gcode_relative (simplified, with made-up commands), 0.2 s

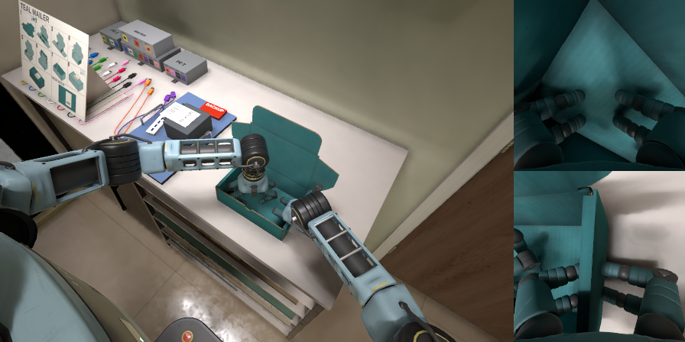R 549 -32 884, 31 24 -92, 14 -97 -21, 4, tips 19 -12 108, 19 8 106, -19 8 106, -19 -12 106. L 528 106 867, 0 0 -100, 69 -72 0, 33, tips 19 25 110, 19 -24 109, -19 -25 109, -19 25 110. Base. Camera 177 -160 1591, 49 36 -80, 62 -78 3

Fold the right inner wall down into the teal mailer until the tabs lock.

T1 G91 G1 X11.3 Y18.1 Z-0.3 A0.0 B0.0 C0.0 S0.0
T2 G91 G1 X11.0 Y17.9 Z-0.2 A0.0 B0.0 C0.0 S33.1
